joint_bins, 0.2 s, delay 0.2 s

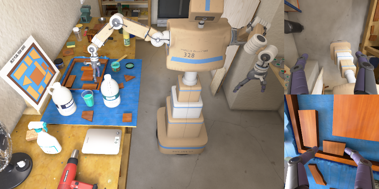R joints 22 119 -98 79 3 40 -90, 80 -747 44, 28 -1 -96, -96 4 -28, 72, tips 0 -45 146, 0 44 147. L joints 135 -5 -147 52 -78 70 -140, 469 199 284, 0 0 -100, 0 -100 0, 126, tips 0 75 146, 0 -74 147. Torso joints 533. Base. Camera 1237 -352 1056, -69 -3 -72, -1 100 -3

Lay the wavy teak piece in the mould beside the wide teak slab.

121 133 135 131 124 130 129 146 128 128 128 128 128 128 128 128 128 128 128 128 128 255 128 128 128 128 128 128 128 128 128 128
